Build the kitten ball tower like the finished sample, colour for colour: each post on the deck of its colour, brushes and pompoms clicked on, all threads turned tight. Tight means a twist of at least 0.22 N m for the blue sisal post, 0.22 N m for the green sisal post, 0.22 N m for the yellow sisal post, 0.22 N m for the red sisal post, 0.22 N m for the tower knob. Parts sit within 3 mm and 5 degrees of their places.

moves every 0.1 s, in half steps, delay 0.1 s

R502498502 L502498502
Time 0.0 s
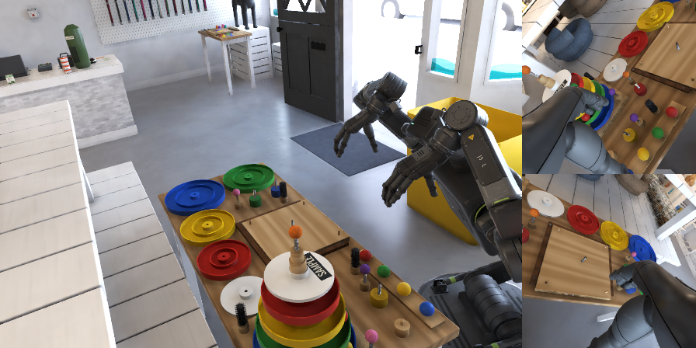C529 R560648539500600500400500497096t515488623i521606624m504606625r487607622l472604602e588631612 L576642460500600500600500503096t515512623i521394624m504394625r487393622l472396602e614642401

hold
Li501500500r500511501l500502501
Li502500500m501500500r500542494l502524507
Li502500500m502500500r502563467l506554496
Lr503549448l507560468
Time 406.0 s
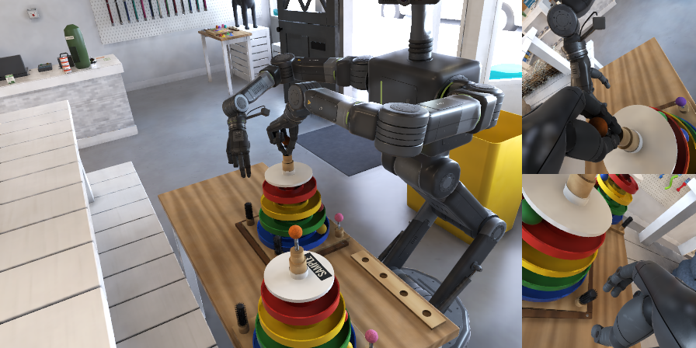C529 R468663554500600500502500400049t515515624i523579625m506579625r490541566l479539560e510601638 L504634525499600500564501423000t515461624i524450625m506450624r490459557l478459552e561588439

L504534497
L504540497
L504544497r500498499
L503550495
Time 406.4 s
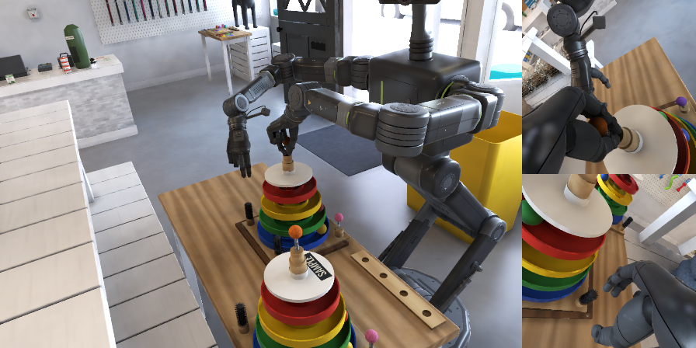C529 R468662554500600500503500400049t515515624i523579625m506579625r490541566l479539560e510601638 L504634525499600500564501423000t515461624i524450625m506450624r490458556l478458551e560588440

R498500498 L498500498500500500500
hold
hold
hold
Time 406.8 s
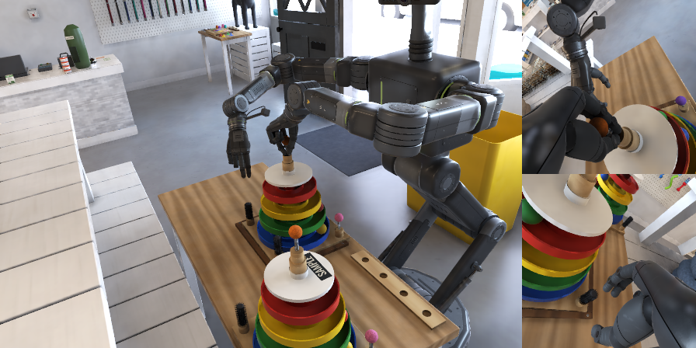C529 R468663554500600500502500400049t515515624i523579625m506579625r490541566l479539560e510601638 L503634525500600499564500423000t515462624i524450625m506451624r490457555l478458551e560588440

L500502498
hold
L502498500500500500500
Lt501487496m499502499
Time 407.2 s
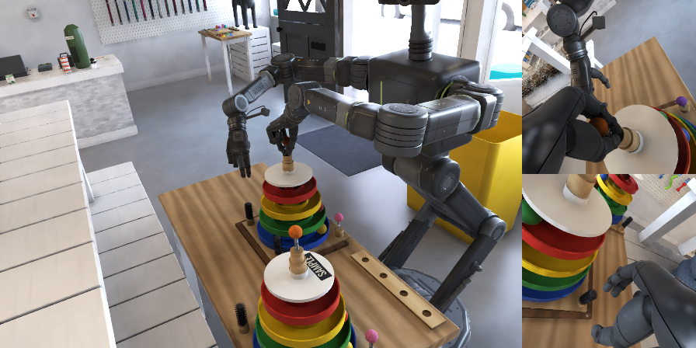C529 R468663553500600500502500400049t515515624i523579625m506579625r490541566l479539560e510601638 L504634525499600499564500423000t515462624i524450625m506451624r490457555l478458551e560588440

hold
hold
L500500498502500500500t501491497i499504498m500502499
L498500498504500499500t500497499i500501500m500501500
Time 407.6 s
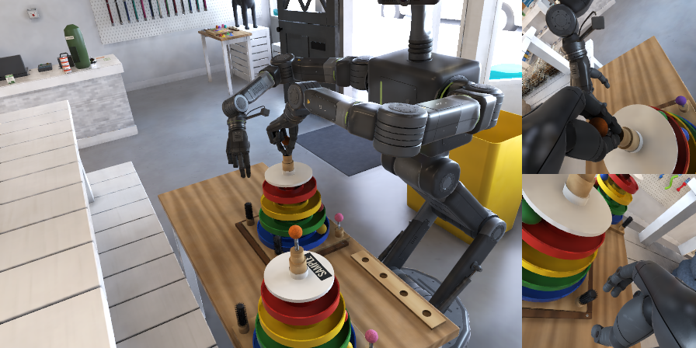C529 R468663553500600500502500400049t515515624i523579625m506579625r490541566l479539560e510601638 L504634525499600499564500423000t515462624i524450625m506451624r490457555l478458551e560588440

L498500498t500501500i500499500m500499500
Lt500501500i500499500m500498500
Lt500501500i500498500m500497500
Lt500502500i500497500m500497500
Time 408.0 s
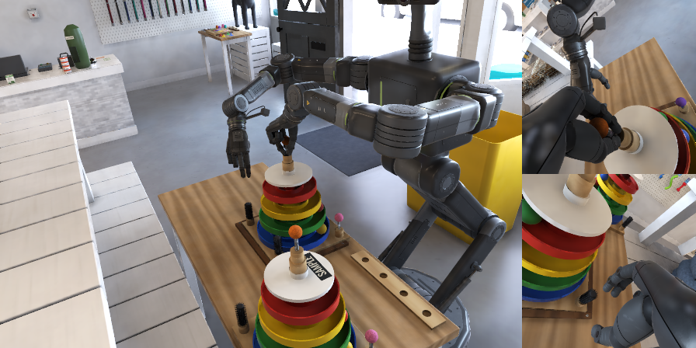C529 R468663553500600500502500400049t515515624i523579625m506579625r490541566l479539560e510601638 L503634525500600501564501423001t515464624i524449625m506449624r490457555l478458551e560589440

L502500498500502500500t500505500i500492500m500493501r500501501l500501501
L502496498t500512499i501484499m500487501r500501502l500500503
L502482498t500515500i500476499m501483501r500502506l500501504
L502460500t500517500i499476499m501481501r500501504l501503504
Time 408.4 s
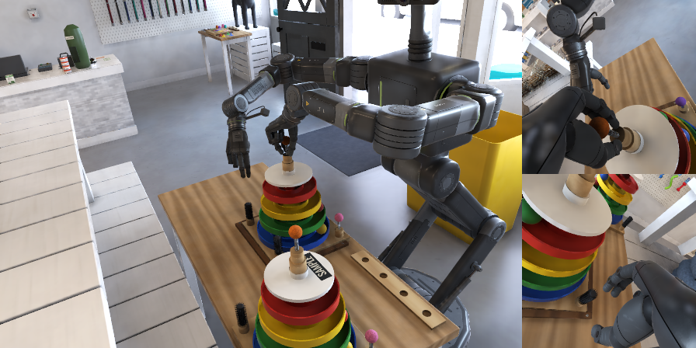C529 R468663553500600500502500400049t515515624i523579625m506579625r490541566l479539560e510601638 L503633525500600501563500422026t515475624i524433624m506435625r490458558l478459554e560589440

L504424499i499487500m500485500r500502506l501502504
L507398493500502500500t500505500i500496501r500501505l501501504
L523408457500506500500m500497500e527464479
L540442418500508500500i500501501e553488444
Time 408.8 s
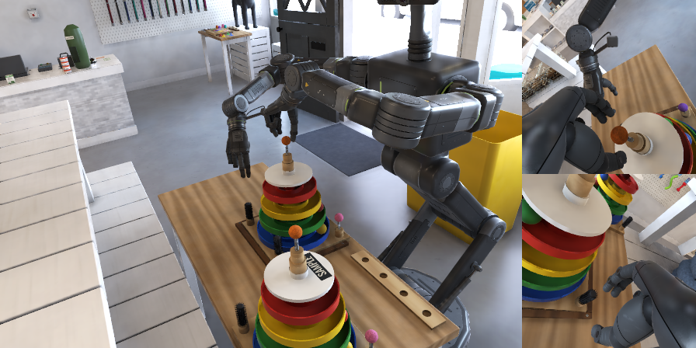C529 R468663554500600500502500400049t515515624i523579625m506579625r490541566l479539560e510601638 L504618524500600501562500422051t515486624i524420625m506421625r490460565l479461559e561583440

L553482389500510500500r500500501e571512422
L558510382500510500500e579534419
L556528384500510500500e582542426
L551536399500510500500e578542439
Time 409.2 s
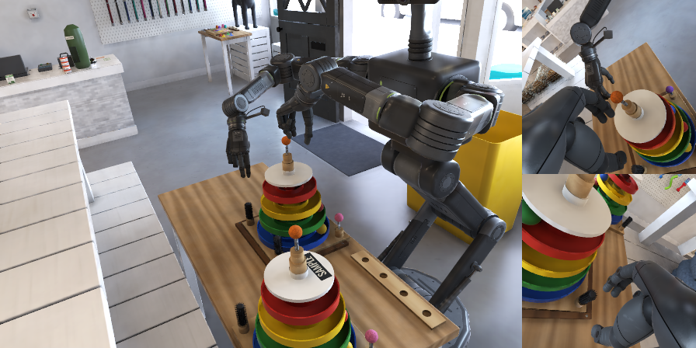C529 R468663553500600500503500400049t515515624i523579625m506579625r490541566l479539560e510601638 L515617500499600501556501417050t515486624i523420625m506421625r490460566l479461559e579587423

L537536426500508498500
L523530457
L511518482
hold
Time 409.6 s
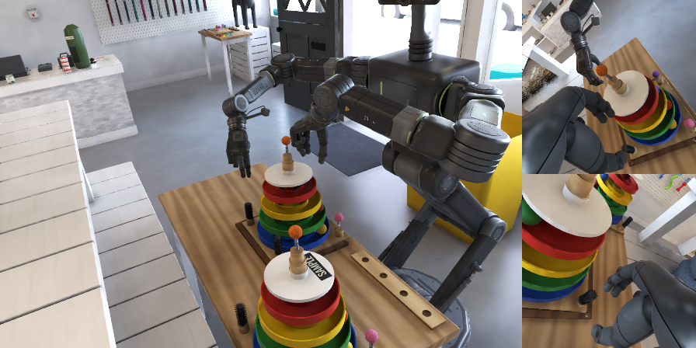C529 R468663553500600500502500400049t515515624i523579625m506579625r490541566l479539560e510601638 L520623489500600501553501415050t515486624i523420625m506421625r490460566l479461559e588592417

hold
hold
hold
hold
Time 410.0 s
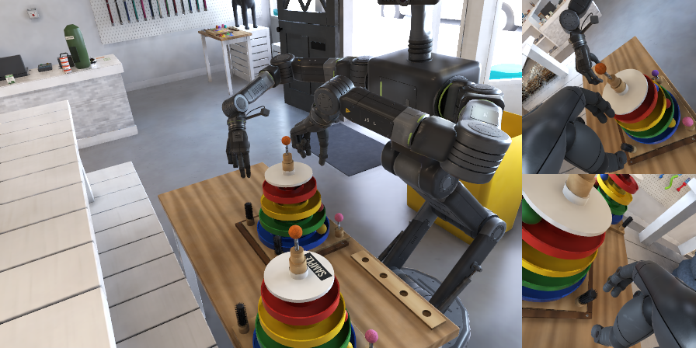C529 R468663553500600500502500400049t515515624i523579625m506579625r490541566l479539560e510601638 L520623489500600501553500415050t515486624i523420625m506421625r490460566l479461559e588592417

hold
hold
hold
hold
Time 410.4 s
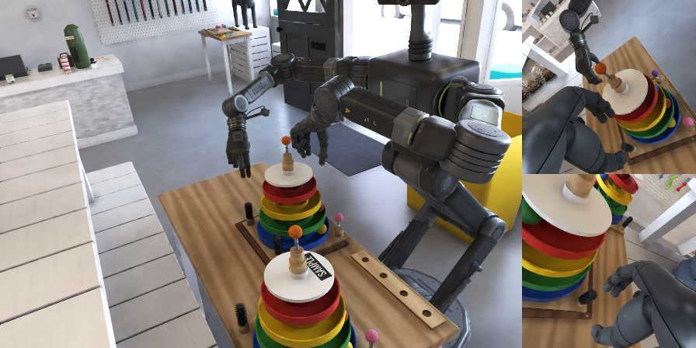C529 R468663553500600500502500400049t515515624i523579625m506579625r490541566l479539560e510601638 L520623489500600501553500415050t515486624i523420625m506421625r490460566l479461559e588592417

hold
hold
hold
hold
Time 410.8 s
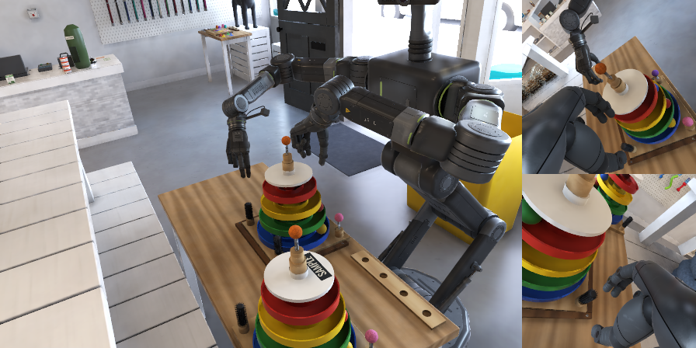C529 R468663553500600500502500400049t515515624i523579625m506579625r490541566l479539560e510601638 L520623489500600501553500415050t515486624i523420625m506421625r490460566l479461559e588592417

done
